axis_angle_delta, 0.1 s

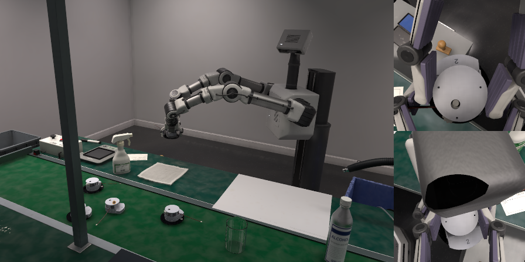R 730 61 154, 11 74 -66, 99 -15 0, 52. L 731 55 112, 0 -59 -81, -100 0 0, 88. Camera 715 1667 672, -7 -95 -31, -100 7 3

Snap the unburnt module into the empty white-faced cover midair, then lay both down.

right position: 0.0 0.0 -0.1; rotation: -0.16 -0.64 0.75 0.7; gripper: 4.2
left position: 0.0 0.0 0.0; gripper: 7.9
